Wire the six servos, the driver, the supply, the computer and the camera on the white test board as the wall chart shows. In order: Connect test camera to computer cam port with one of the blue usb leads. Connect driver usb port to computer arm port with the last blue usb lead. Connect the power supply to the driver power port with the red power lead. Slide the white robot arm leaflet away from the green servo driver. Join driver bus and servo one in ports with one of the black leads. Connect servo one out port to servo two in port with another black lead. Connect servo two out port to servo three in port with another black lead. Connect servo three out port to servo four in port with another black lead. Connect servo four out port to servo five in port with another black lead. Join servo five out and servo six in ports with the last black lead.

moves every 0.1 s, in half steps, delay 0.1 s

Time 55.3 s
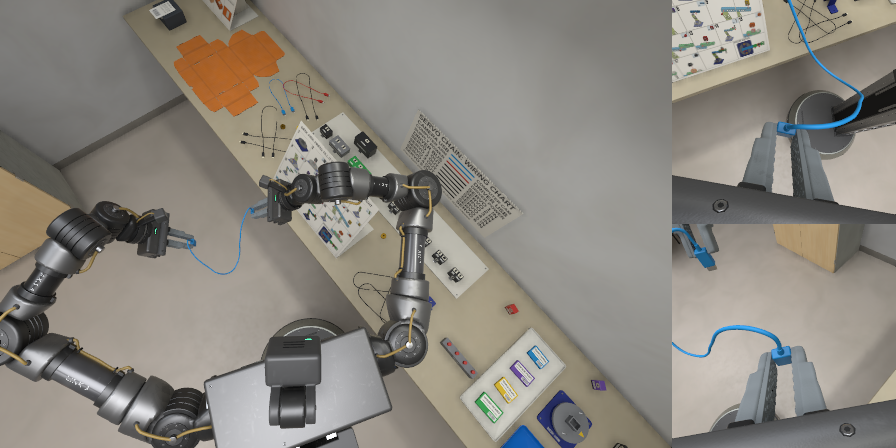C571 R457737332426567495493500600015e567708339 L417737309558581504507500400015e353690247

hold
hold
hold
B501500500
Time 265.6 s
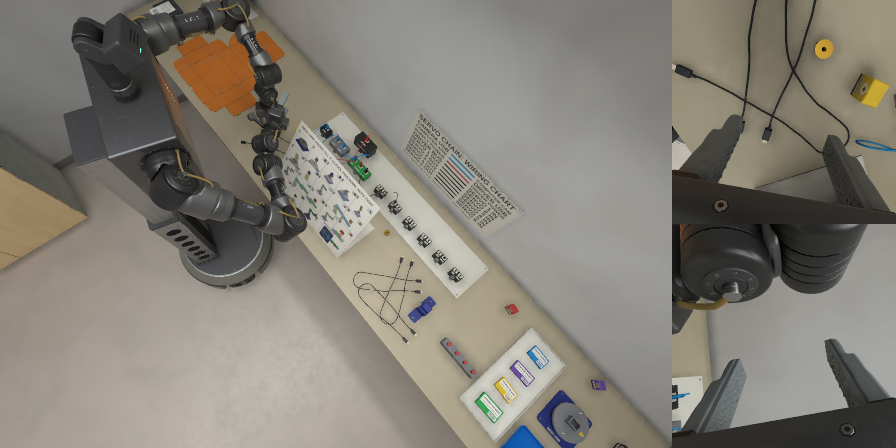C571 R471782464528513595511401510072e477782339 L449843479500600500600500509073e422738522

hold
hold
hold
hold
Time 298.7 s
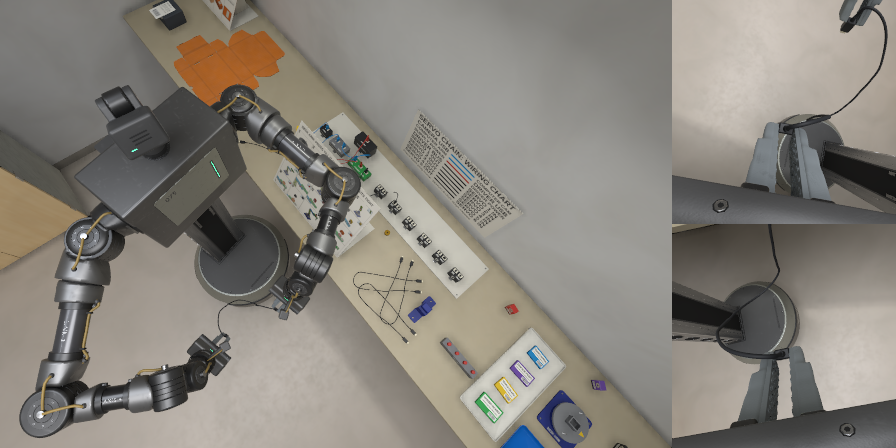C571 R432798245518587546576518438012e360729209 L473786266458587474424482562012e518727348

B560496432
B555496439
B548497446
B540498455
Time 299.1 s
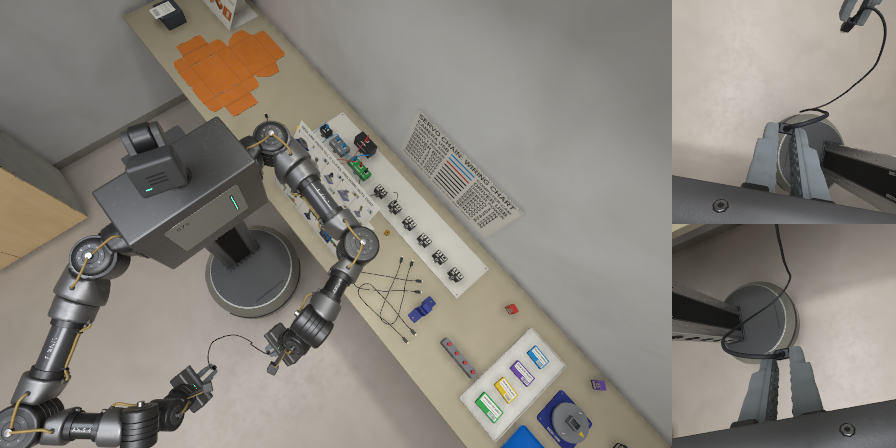C571 R425798222527587542563518424012e347729201 L469786235454587482437482576012e530727305

R499498504 L499498504 B531498467
B522499475
L501496508 B512499487
R502496506
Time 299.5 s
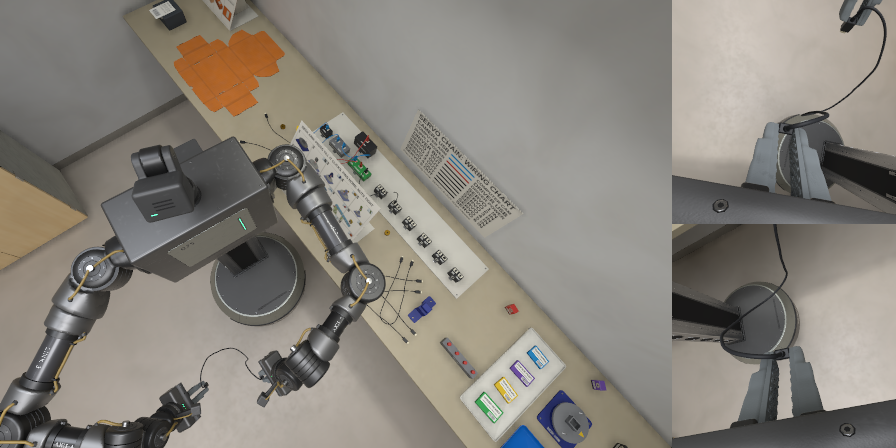C571 R421798212530587540555518419012e340729198 L466786220452587487444482581012e533727281

hold
hold
hold
hold
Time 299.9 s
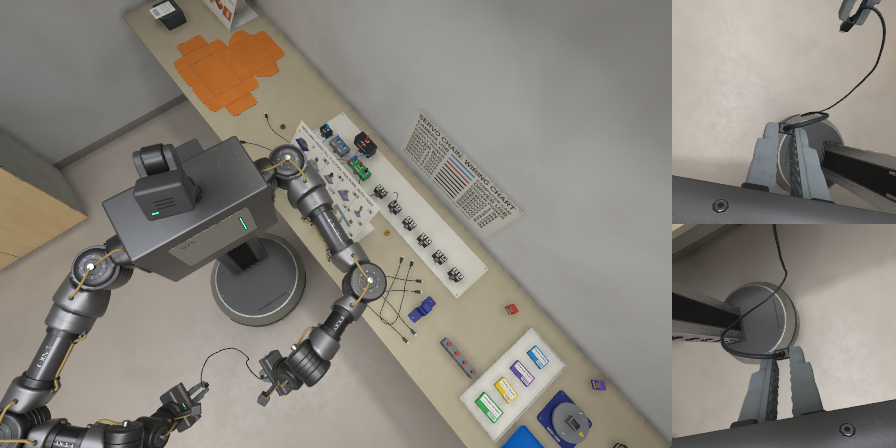C571 R421798212530587539555517419012e341729197 L467786221452587486444482581012e534727280

hold
hold
hold
hold
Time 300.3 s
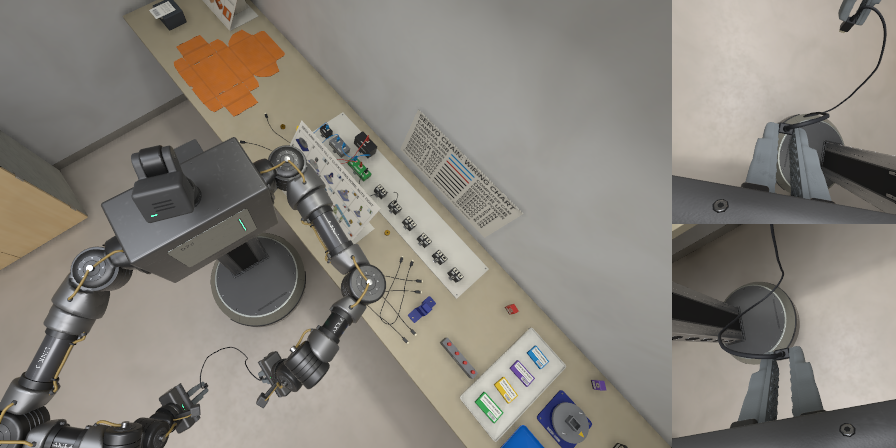C571 R421798212531587539555518418012e340729198 L466786221452587487445482581012e534727280

B500500501
B502500505
B504500512
B507500520
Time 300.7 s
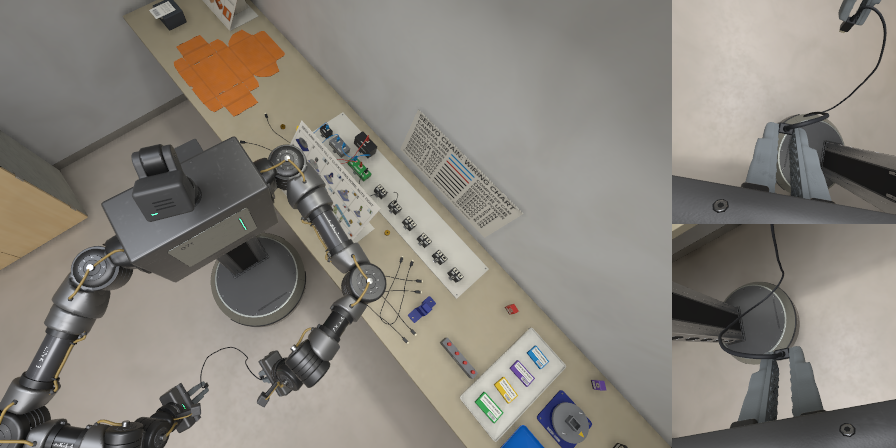C571 R421798212530587539556517419012e341729197 L467786221452587486444482581012e534727280

B509500528
R506500500 B511500534
L505500502 B513501541
B516501547
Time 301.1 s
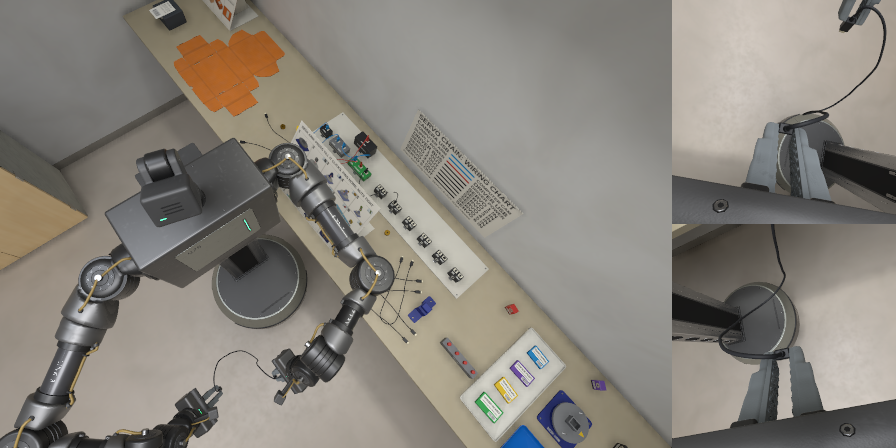C571 R434798209527587542562517423012e352729190 L478786222454587483438482576012e540727285

B518501553
R503500501 B519501558
B521501564
B523502569
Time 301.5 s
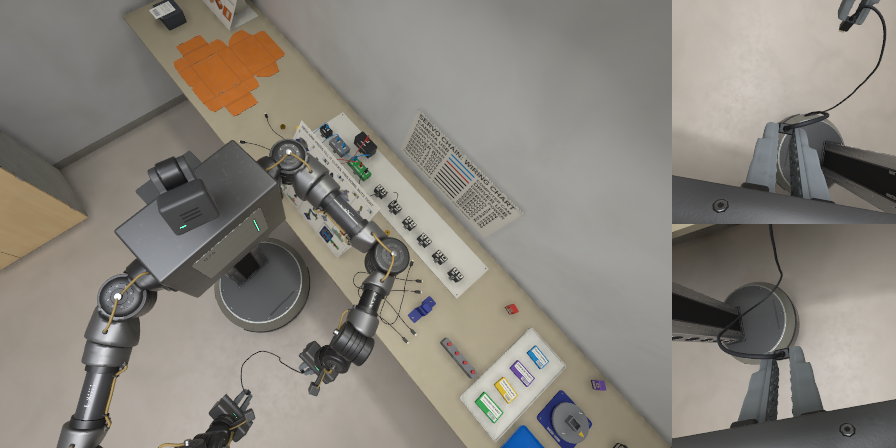C571 R457798207521587545572517433012e378729176 L499786226457587476427482566012e550727298

L503500503 B525502575
B526502578
B528502581
B529503585
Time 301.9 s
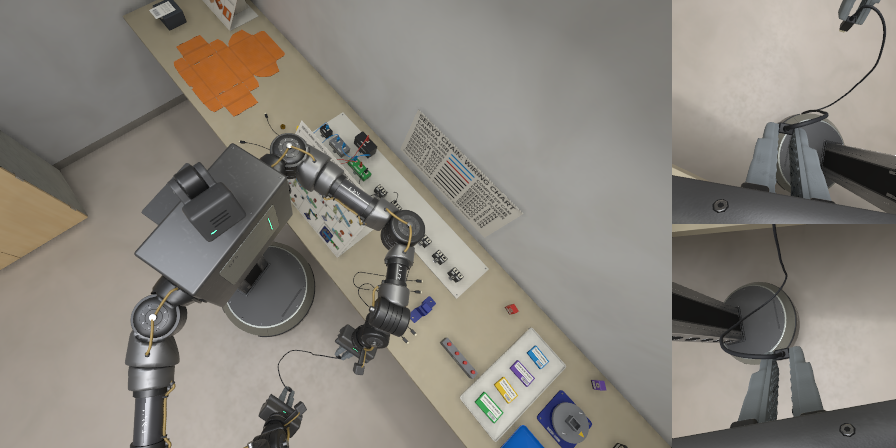C571 R489798210511587549585518449012e417729164 L527786238462587468415482550012e562727317

R501498502 B530503589
B530503589
B531503589
B531503592
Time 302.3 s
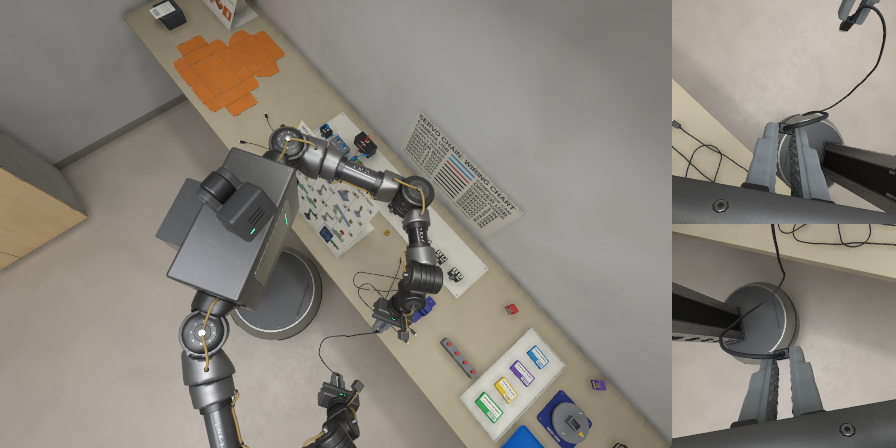C571 R526798222499587550594518472012e467729160 L556786258471587460406482528012e570727343

B531503591
B532503591
B531503589
B531503589
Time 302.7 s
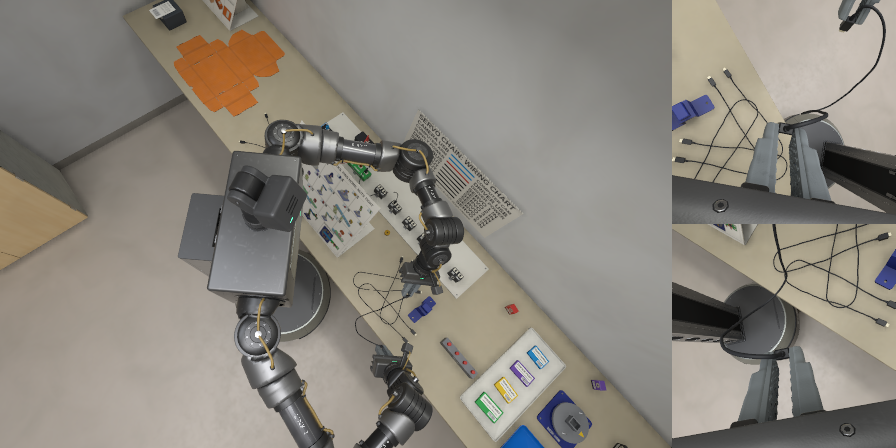C571 R561798245486587548598518497012e519729169 L580786287483587453402482503012e572727373

B530503587
B529503583
B528503582
B528503577
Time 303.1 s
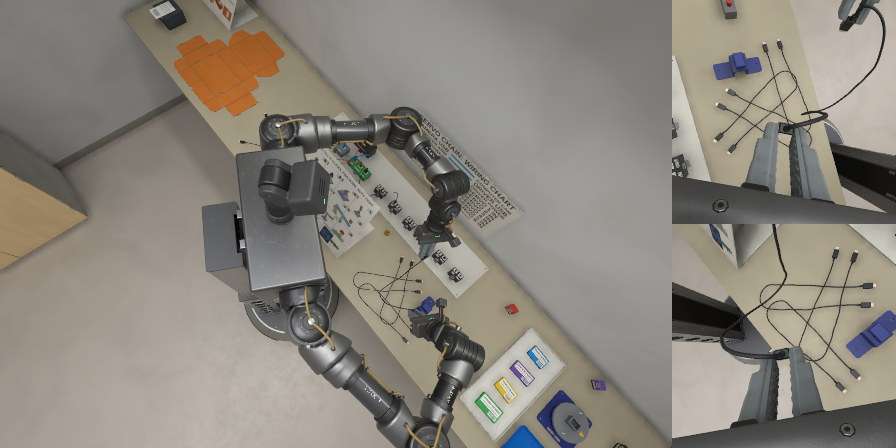C571 R587798274474587543596518522012e566729190 L596786319495587451404482478012e566727401

B527503574
B525503569
B523502565
L497498499 B521502560
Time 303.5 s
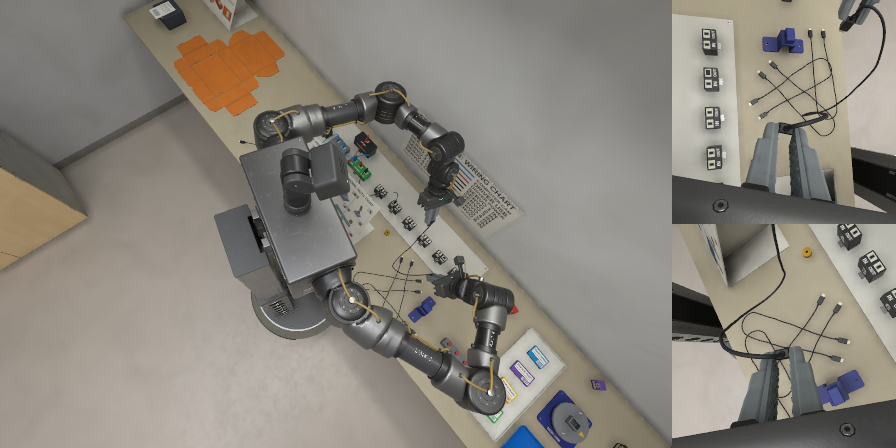C571 R604798304466587536589518542012e602729218 L602786350506587451411482458012e555727423

B519502555
B518502551
B516502545
R499500498 B513502538
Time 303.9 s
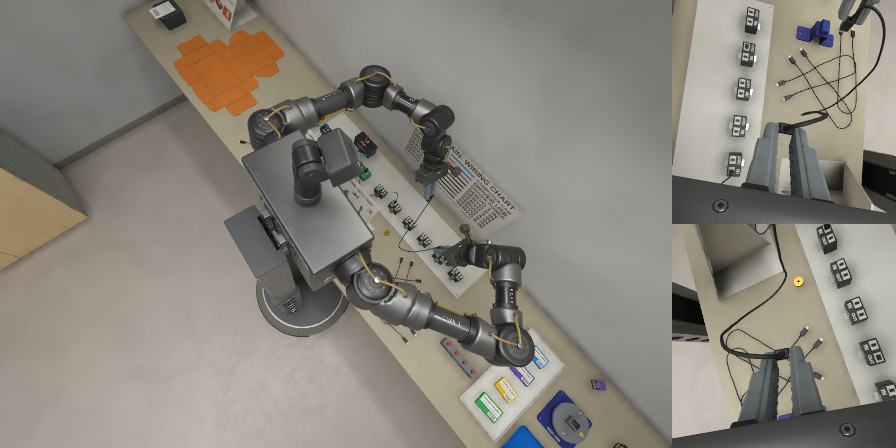C571 R612798327461587530581518555012e625729244 L603786372513587452419482445012e545727438

L499500498 B511502532
L498498494 B509501527
B507501520
B504501514
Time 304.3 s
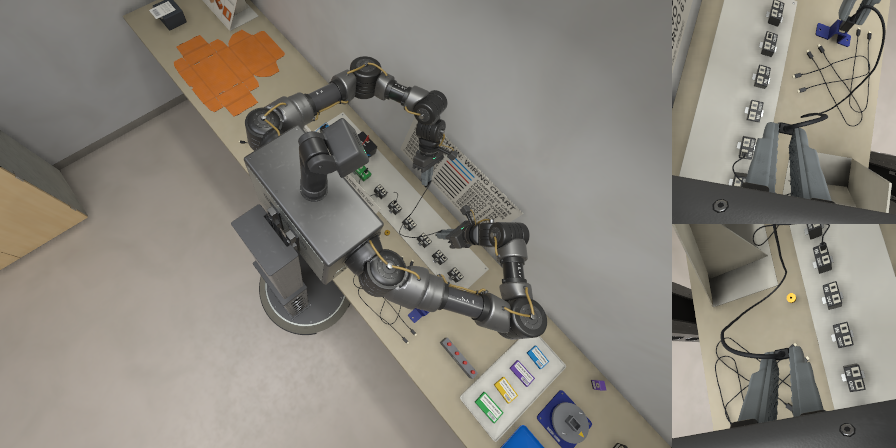C571 R615798340458587527576518562012e635729260 L602786385517587453424482438012e537727446

R501500497
L499500498
R499498496
hold
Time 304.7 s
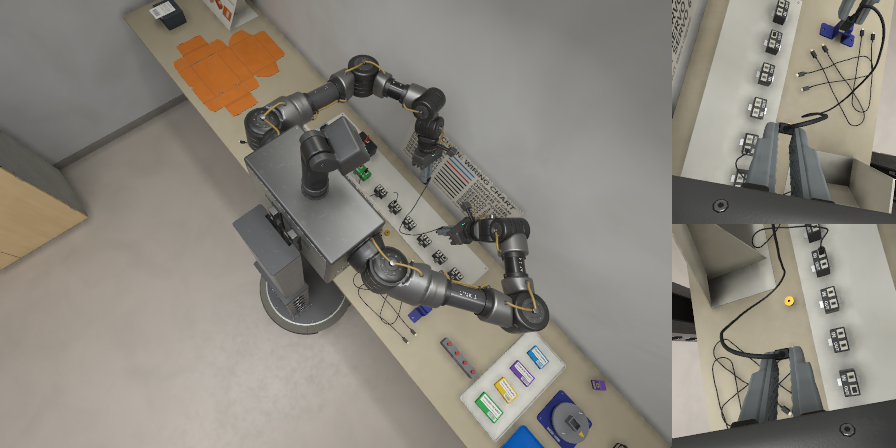C571 R615798343458587526575518563012e638729264 L602786387518587454425482437012e536727448

hold
hold
hold
hold
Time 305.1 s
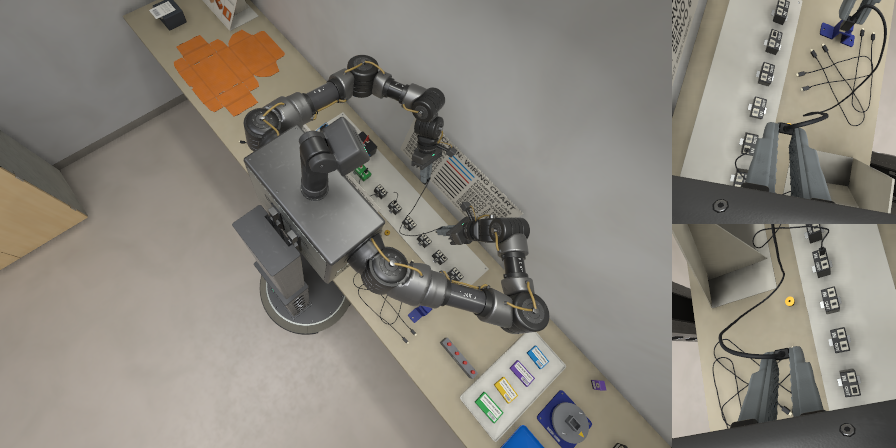C571 R615798343458587526575518563012e638729264 L601786387518587454425482436012e535727448

hold
R502510518499500503500 L492518507498500501500 B500500500
R507524542498500505500 L483540519496500501500
R510540569496500508500 L471564532492500503500
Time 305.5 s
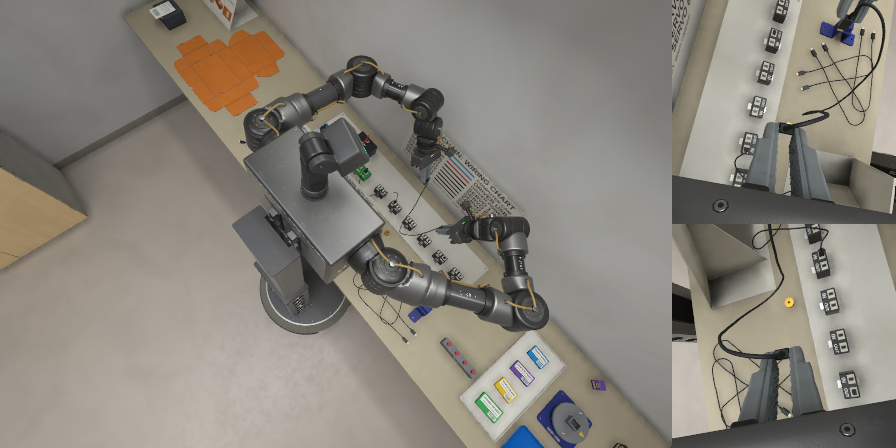C571 R615799345457586526575519563012e638729265 L600788387518587453425481437012e535728448

R512550585497502510500 L463578539491500503500
R506558592495502510500 L454586538491500505500
R498560588495502508500 L450584533493500505500
R485564582495502508500 L446582528495500504500
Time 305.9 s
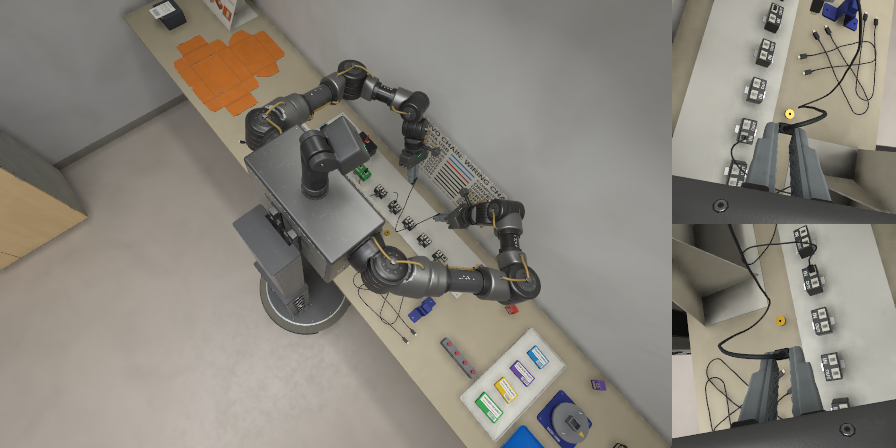C571 R617810362450584523574526562012e640735283 L593804395515584448426476438012e527739454

R473568573496502506500 L444582527496500506500
R454570561495502504500 L439582526496500506500
R439568550495500504500 L437578527496500506500
R425566534495500504500 L434576524498500505500
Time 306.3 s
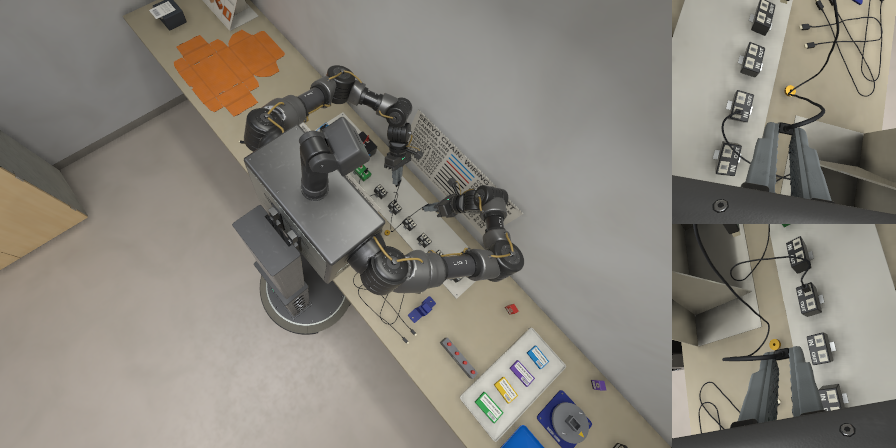C571 R610823375447582520573532561012e637744302 L581821400512583446427471439012e518750458

R414564521494500502500 L431574521498502507500e452534515
R409560507496500499500 L428574518498502507500e454532514
R410556503496500499500e477544519 L430572519498502507500
R434558511 L454570525498500507500
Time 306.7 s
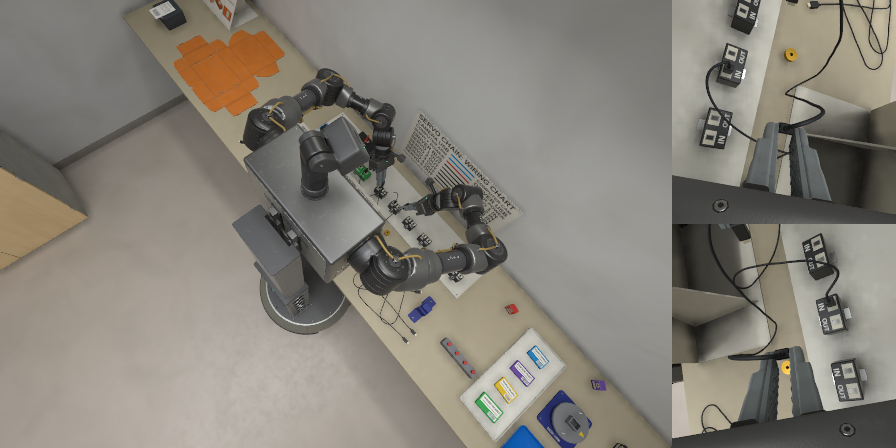C571 R593836379446582517572535560012e632755310 L567836404508583444427467440012e508758462

R463560522 L487564535499500504500
R497552527500498500500 L512552534
R520536527 L527534528
R526522520 L526520518
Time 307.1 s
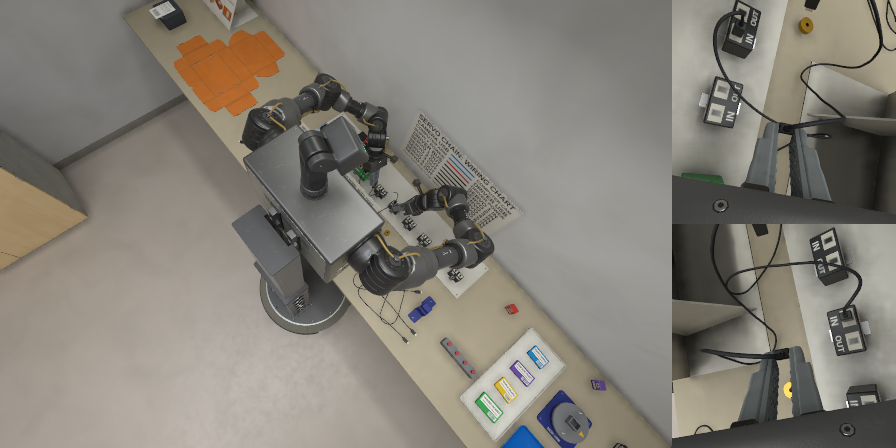C571 R587847384445582516572536560012e627762316 L565848411506582443428464441012e506763460

R519514512 L517512513
R509506507 L506506506
hold
L500500500
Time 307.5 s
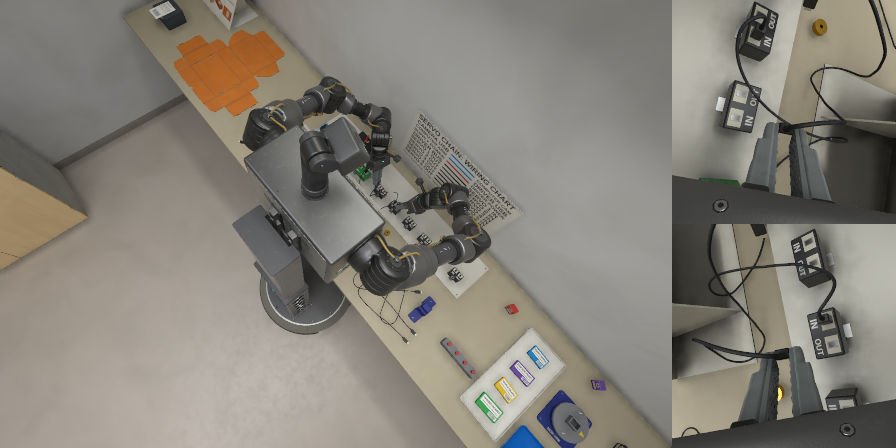C571 R591850386446582516572536560012e625762321 L568850413506583444428464440012e510763457

hold
hold
R508506505507500491500 L510504505507500491500
R516512514516502479500 L519510512516500479500
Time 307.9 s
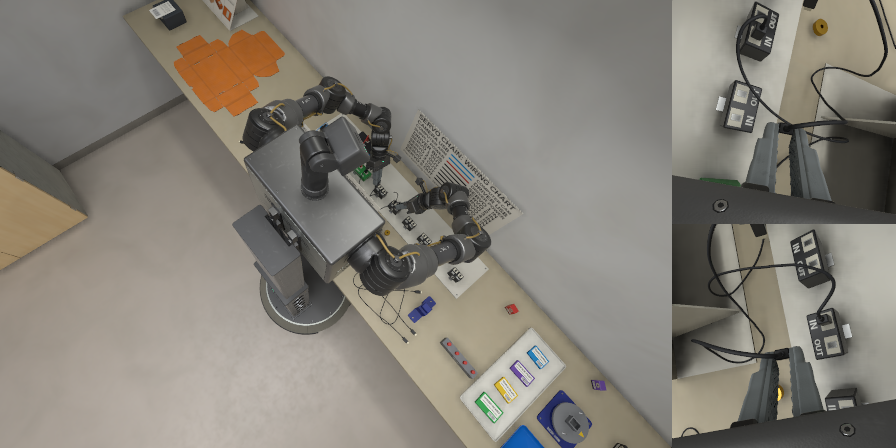C571 R591850386446583516572535560012e625762321 L568851413506583444428465440012e510763457

R519518517522502473500 L521518518522500473500
R519522517523502470500 L521522516523500470500
R518526515524500472500 L517524513522500473500
R515526512521500475500 L515526512521500475500
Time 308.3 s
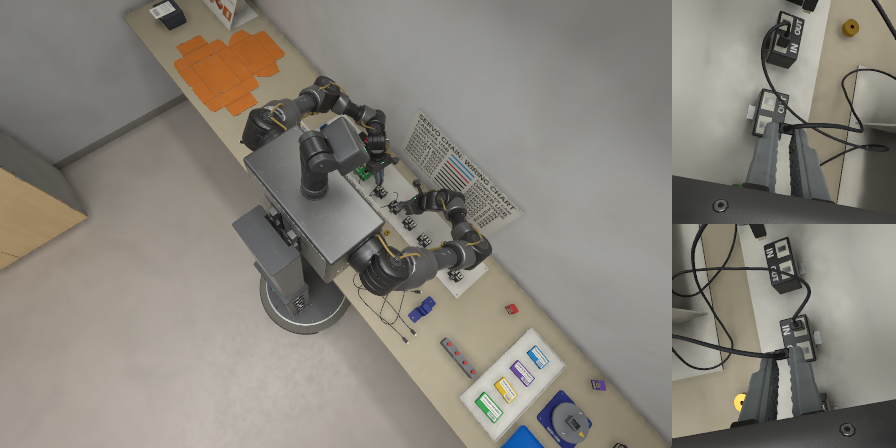C571 R594854390462588529577512563012e626764315 L573854416522588457423488437012e505765459

R508524505514502484500 L508526505514500484500
R503522503 L503522503
R500518500 L501516502
R500512500 L500512500
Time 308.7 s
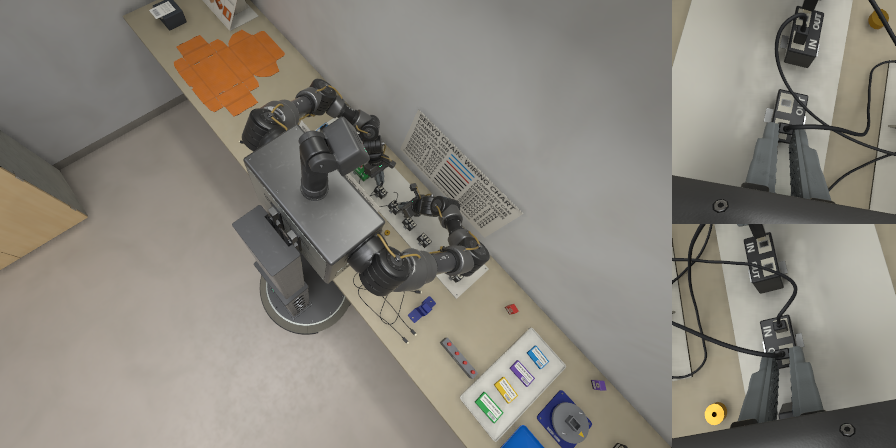C571 R596859391470588537578500563012e625768311 L574859417530588464423500436012e501768459

R500508500 L500508500
R500506500 L500506500
R500506500 L500506500
R500506500 L499508498
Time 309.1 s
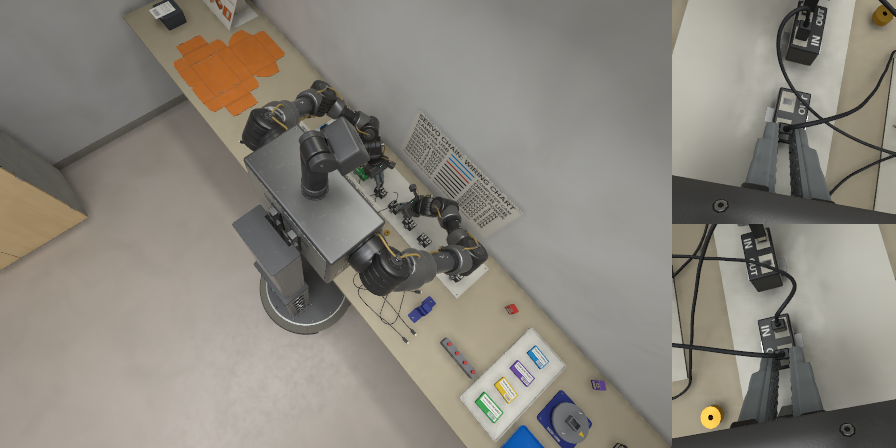C571 R596860391470588537578500563012e624769312 L574861418529588464423500436012e502769458

R499508498 L499508498
R499508498 L499508498
R499508498
hold
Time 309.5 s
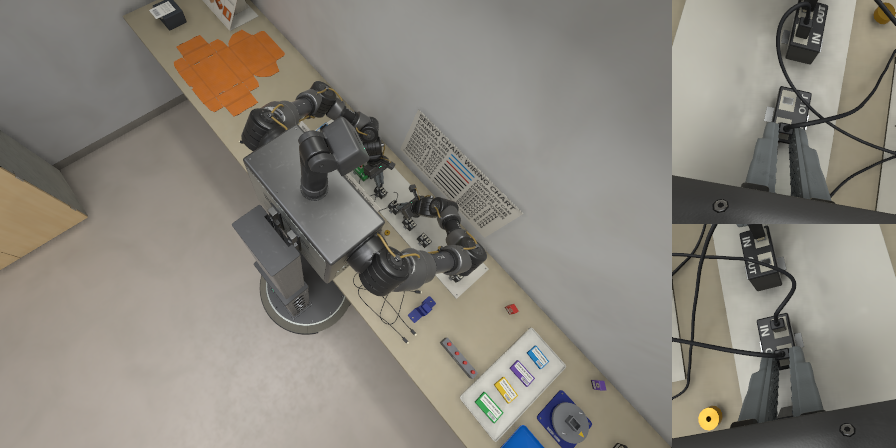C571 R596861391470588537578500563012e624770312 L574862418530588464423500436012e502770458

hold
hold
R499508498 L500508500
R499510498 L500510500
R501514497 L500514500500500500500
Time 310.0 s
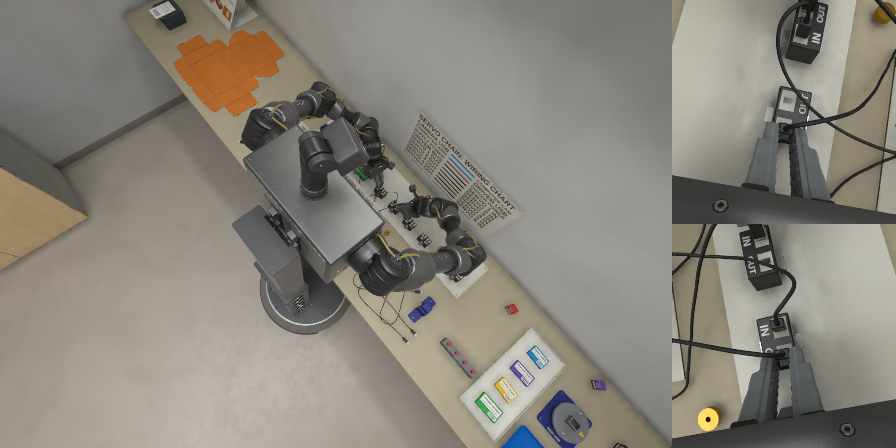C571 R596862391470588537578500563012e623770312 L574862418530588464423500436012e502770458

R501514497497498499500 L499514498
R501516497 L499516498
R499514498
L499512498
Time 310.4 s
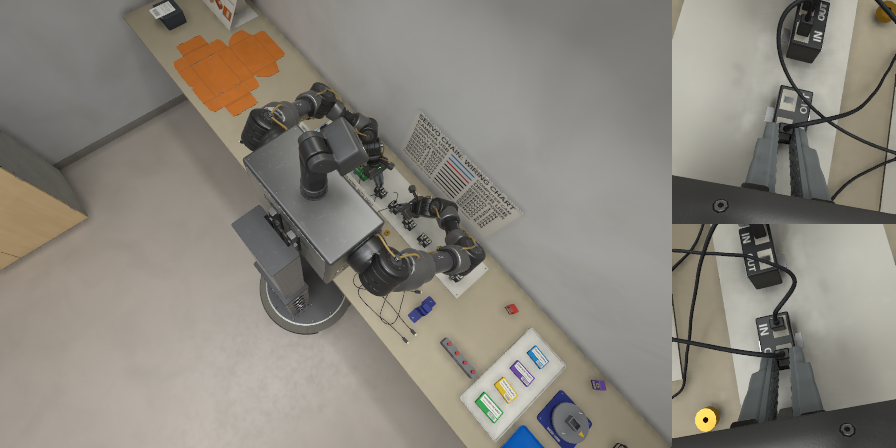C571 R596863391470588537577500564012e623770312 L574863418530588463423500436012e502771457

R501514497
hold
hold
R499510498 L499508498
R499504498 L501504497
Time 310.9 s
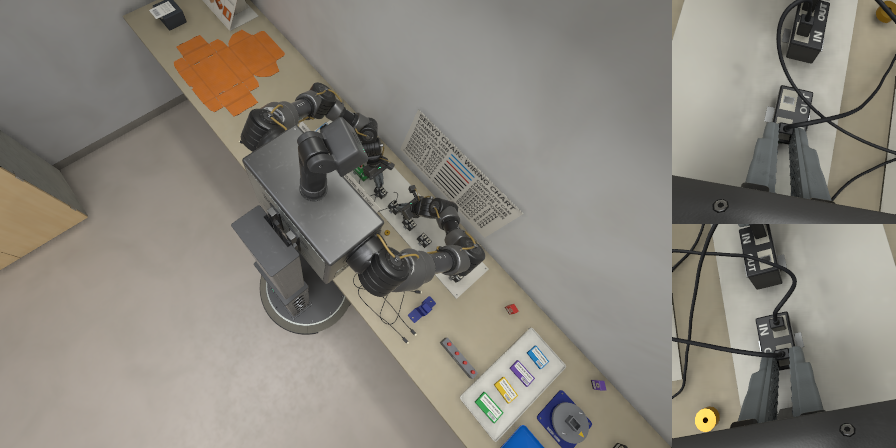C571 R596863391470588537577500564012e623770312 L574863418531588464423500436012e502771457

R501502497500500500500 L501500497500500500500
R501498497 L501498497
hold
hold
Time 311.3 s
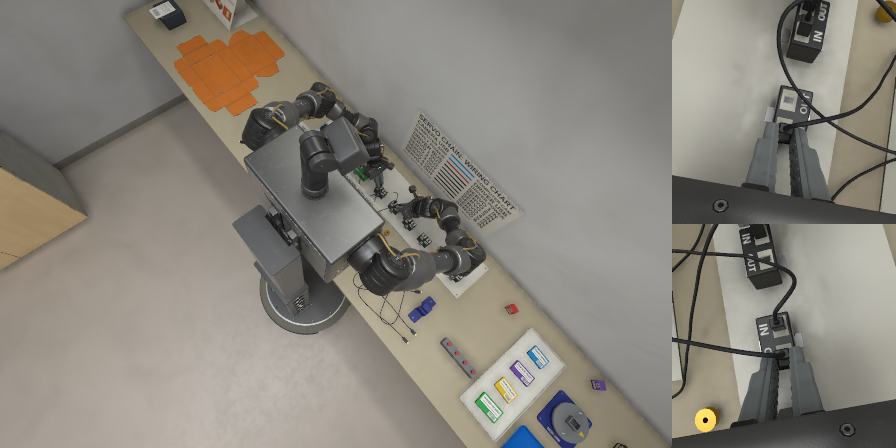C571 R596863391470588537577500564012e623770311 L574863418530588464423500436012e501771457

R499500498
R499502498500500500514 L501500497499500498514
R499502498500500500511 L501500497497500499511
L500502500
L499502503500500500500
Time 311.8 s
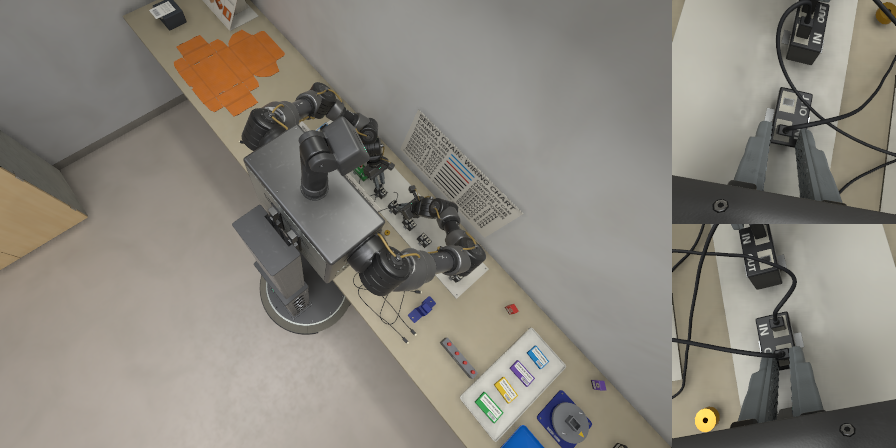C571 R596863391470588537577500564016e623770312 L574863417531588463423500436025e501771457

R502496499e505492502 L498498501
R507476495 L497488503
R510450488 L494474506
R515424482503492497500 L491460512e490472525
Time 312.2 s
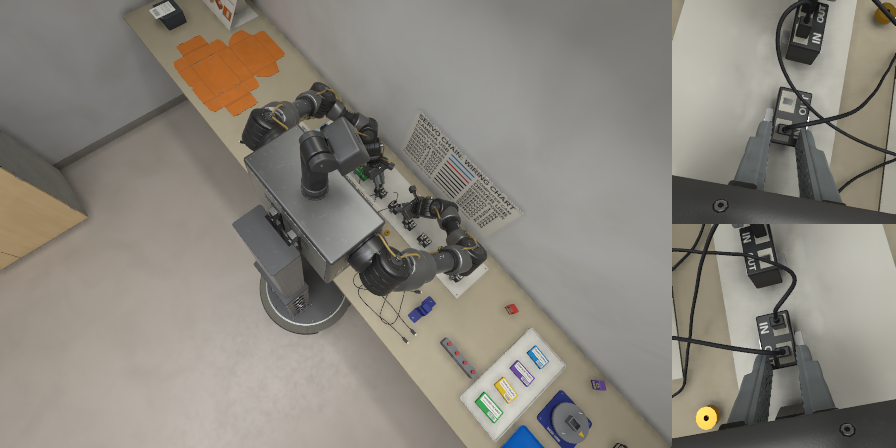C571 R597861390470588537577500564023e624769311 L574862417531588463423500436023e501771458

R517414477508484493500 L490448512
R516422479511474490500 L495442515503502497500
R509442484514468486500 L500444513504504492500
R505456492516466486500 L512452509506506487500
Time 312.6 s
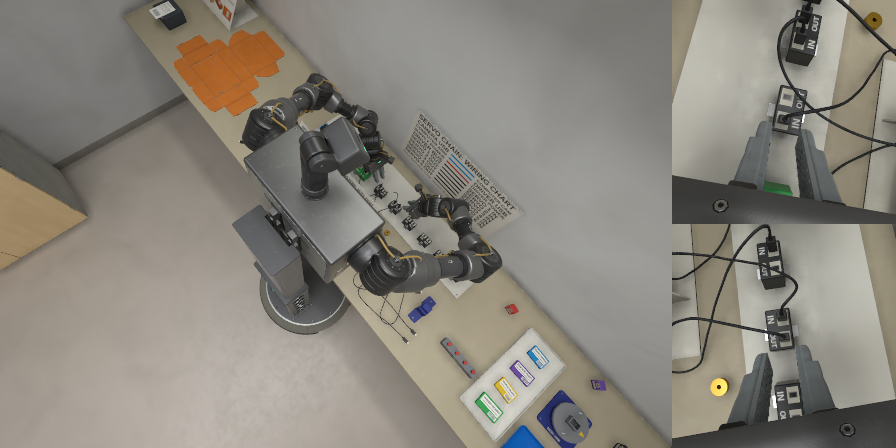C571 R600846386470588538571493570023e631760304 L572853420531588464423501437023e498765463

R505462492515466484500 L519462506507506485500
R505462492514466484500 L524468502509506484500
R507462491514466484500 L523472500511506483500
R507462491514466486500e514466486 L525474499511504483500
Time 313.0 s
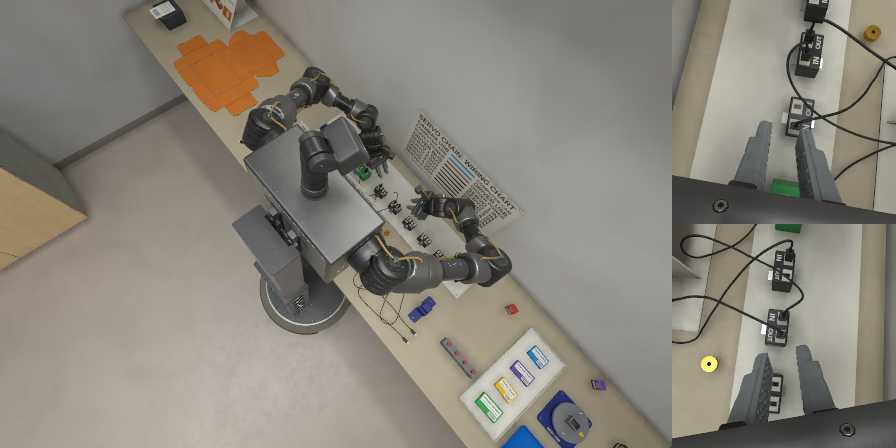C571 R601837384471587540550478584023e634754300 L576844421538586467421512440023e496761466

R505462490516466486500e514466484 L525474499510504481500
R504462492515466484500 L525472499510504481500
R505462492515466484500 L523472498511506483500
R505462492514466484500 L523470498509506484500
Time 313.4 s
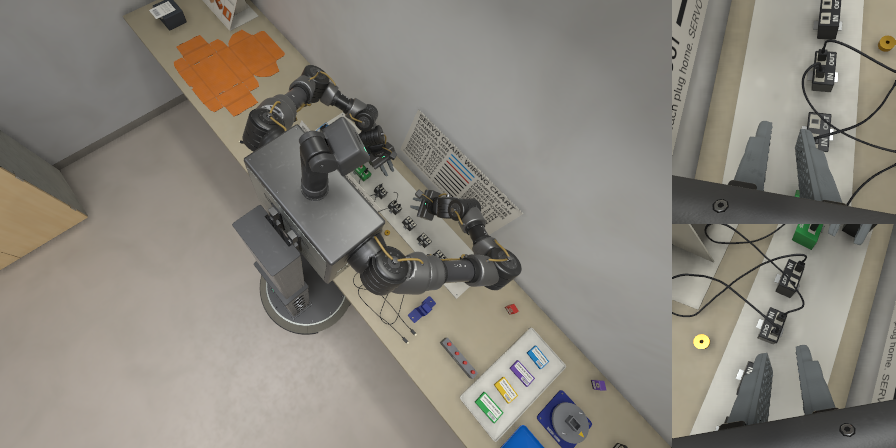C571 R602829383470585542526465590023e637747297 L581839421548583472421527444023e495760467

R507462489514466484500 L523470500508504482500
R507462489514466484500 L525470499510504481500
R505460490515466484500 L523470500511504483500
R505460492515468484500 L523468498511504483500
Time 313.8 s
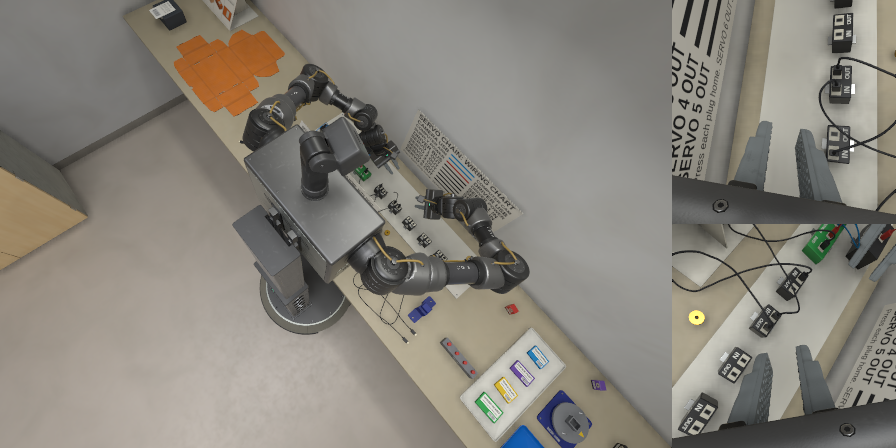C571 R604822381469585544500454589023e639742294 L586833421557579476423540449023e494760468

R505462492515468484500 L523466498510504481500e498492505
R505462492514466484500 L523466498510504481500
R507460489514466484500 L523464498510502481500
R505460492515466484500 L522464496510502481500
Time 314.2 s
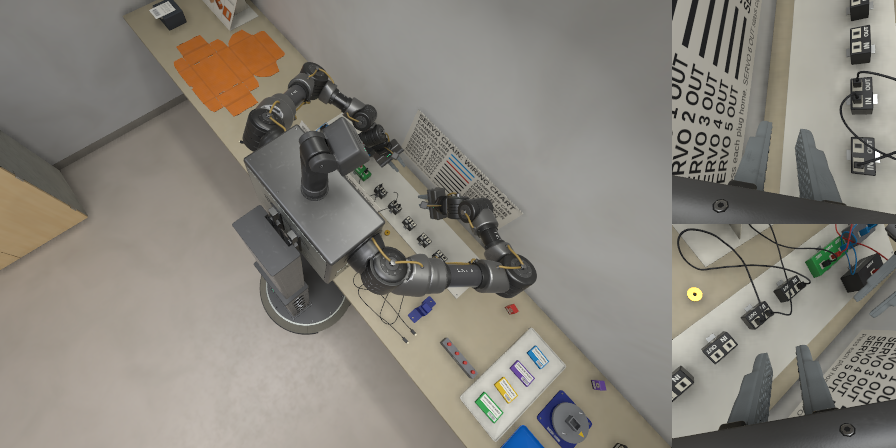C571 R605814379469583545474447580023e640736290 L590826421565573480428552455023e494758468

R505462492515468484540 L522464496511502483540
R505462492515468484540 L521464499511502483540
R505460490515466484540 L522462496510502481540
R507460489515466482540 L520460497510502481540
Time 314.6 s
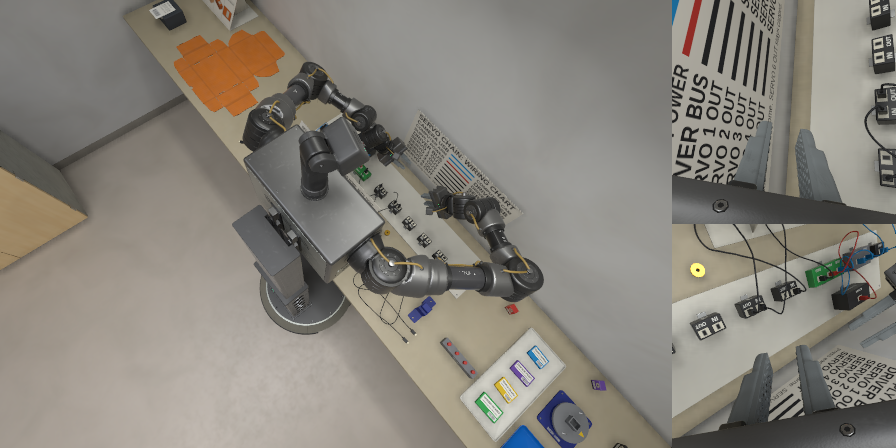C571 R606806377468582547450443566027e641731286 L595819420573566484434564460025e493758468

R507460491515466482531e502464482 L521458499510502481532
R505460492515468484500 L521456499510500481500
R505460492514468484500 L519456500510500481500
R505458490515468484500 L520454497511500483500e502494499
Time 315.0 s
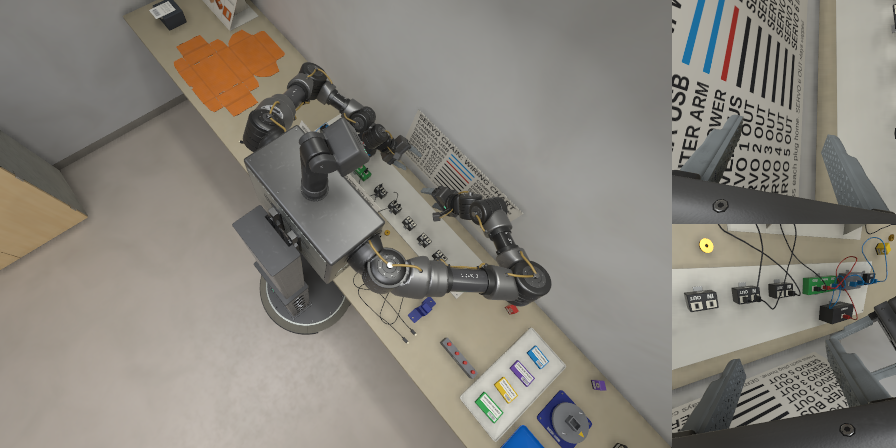C571 R607798375467581548430444545072e641725282 L599811420581557488442574466072e493759469

R505460490515466484500 L518456498511500483500e504494499
R507460489515468484500 L518452498510498481500
R507462491515468484500 L516452498510498481500
R505460492515468484500 L516448498510498481500
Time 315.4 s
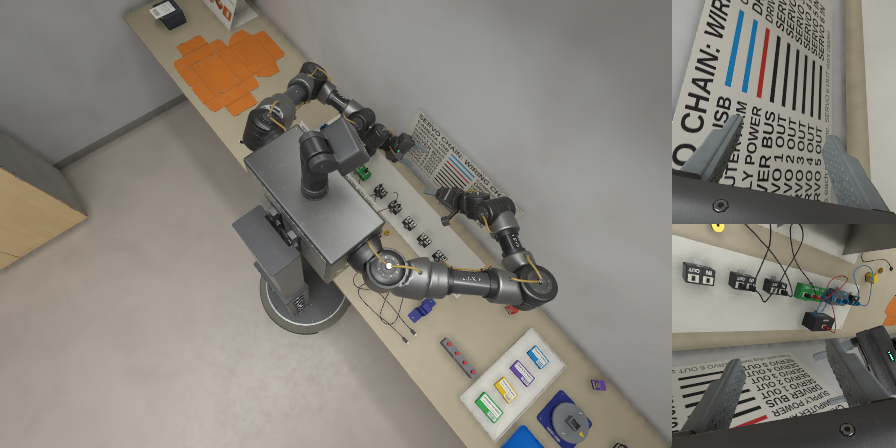C571 R609789373465580549416450522072e641720279 L603801420587548492452583472072e493759468

R505460492515468484500 L516448498511496483500
R505458492517466483500 L515446501511494483500
R505460490517468483500 L515444501510494481500
R507460489515468484500 L513444502510494481500e509500495
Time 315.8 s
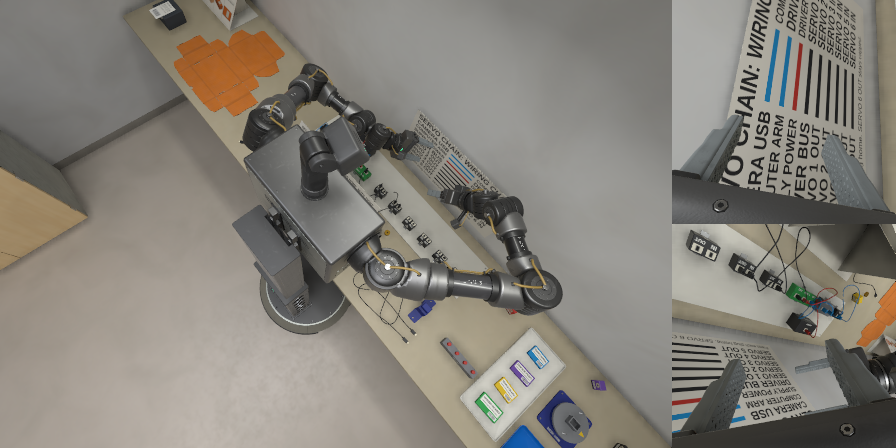C571 R610781371463578550409459496072e640716275 L606791420593537498463590478072e494760468

R507462489515468484500 L513442502511494483500
R505460492517468483500 L511438502509492484500
R505462492517468483500 L512440504510490486500
R505458492517468483500 L510438505510490486500
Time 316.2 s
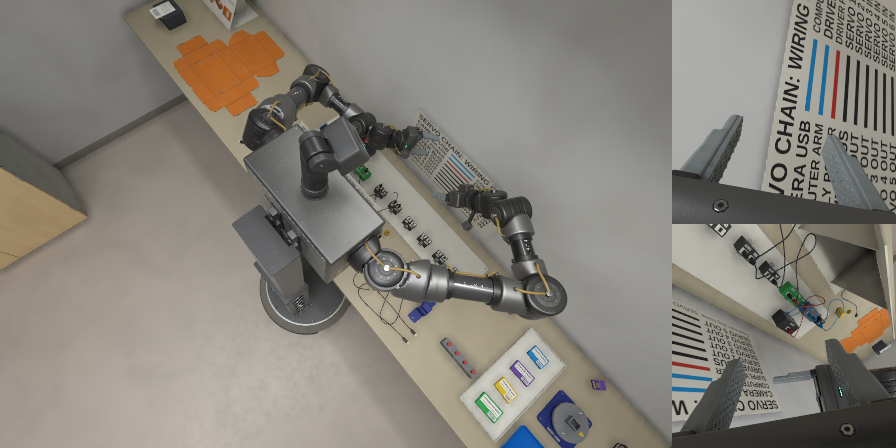C571 R611773369461577550408472471072e640712272 L609779420596526504475595483072e496759467

R507458491517468483500 L509436507509488488500
R505460490517468483500 L507438508507488489500
R505462490518470485500 L505442509507488491500e525492493
R505466492516474486500 L503452509506488494500
